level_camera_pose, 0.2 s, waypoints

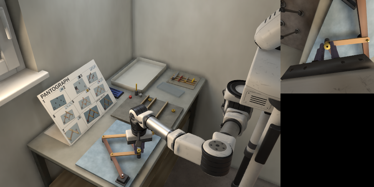R -1 866 746, 0 100 -1, -98 -1 -21, 20. Camera 928, 0 59 81, 100 -1 0
R500716437500600499402499479020

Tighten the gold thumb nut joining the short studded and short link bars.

R500716436500600499404500529013
